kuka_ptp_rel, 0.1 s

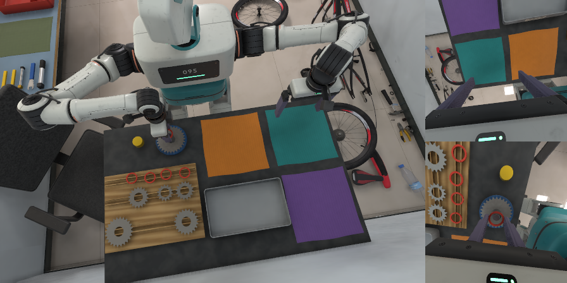R joints 116 40 -93 132 -66 88 1, 292 -125 89, 0 0 -100, -100 0 0, 44. L joints 139 69 -102 112 -60 115 -132, 329 339 218, 0 0 -100, 0 -100 0, 128. Torso joints 301. Base. Camera 635 23 939, -32 2 -95, 15 99 -3

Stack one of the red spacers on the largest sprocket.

R: PTP_REL {A1 0.01, A2 -0.23, A3 -0.21, A4 -0.05, A5 -0.12, A6 -0.22, A7 0.10}
R: GRIP(33.1)
L: PTP_REL {A1 -0.01, A2 -0.02, A3 0.00, A4 -0.06, A5 -0.01, A6 0.01, A7 -0.03}
